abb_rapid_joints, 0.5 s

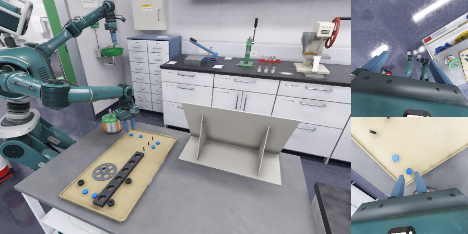R joints 89 56 -105 92 -91 75 -75, 485 -320 52, 0 0 -100, -93 -37 0, 27. L joints 119 30 -90 60 -74 115 -147, 530 233 405, 0 0 -100, 0 -100 0, 110. Torso joints 373. Base. Camera 388 -1202 592, 33 81 -49, 92 -38 -2
T_ROB_R: MoveAbsJ [89.1,55.9,-104.7,91.9,-91.0,74.6,-75.4], vmax, fine, tool0;
T_ROB_R: g_MoveTo 27.0;
T_ROB_L: MoveAbsJ [119.0,29.8,-90.2,59.9,-74.4,114.6,-146.5], vmax, fine, tool0;
T_ROB_L: g_MoveTo 110.0;
Set_torso [373.0];
Set_base [0.0,0.0,0.0];

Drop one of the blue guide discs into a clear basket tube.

T_ROB_R: MoveAbsJ [86.9,54.6,-106.9,90.1,-91.9,70.6,-75.5], vmax, fine, tool0;
Set_base [0.1,0.1,0.0];
